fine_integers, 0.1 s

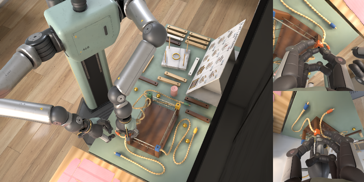R 488 -159 185, 16 55 -82, -96 26 -1, 23, tips 0 -21 145, 23 24 147, 0 19 146, -23 -21 97. L 514 -87 139, 0 0 -100, -50 -87 0, 0, tips 0 11 145, 23 -20 147, 0 -5 145, -23 22 98. Base. Camera 1058 -305 1442, -46 25 -85, 55 83 -6
48760,-15892,18543,-15855,20742,4928,2260,0,-2139,14497,2303,2449,14671,0,1891,14649,-2303,-2145,9723,51360,-8727,13865,30313,-8100,-25,0,0,1080,14534,2303,-2001,14708,0,-543,14492,-2303,2155,9752,0,0,0

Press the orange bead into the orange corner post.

48780,-15895,18535,-15853,20741,4932,2287,0,-2119,14534,2303,2458,14671,0,2017,14672,-2303,-2149,9765,51390,-8806,14258,30306,-8096,-28,0,0,1010,14518,2303,-1988,14710,0,-436,14457,-2303,2164,9834,-8,-14,-2
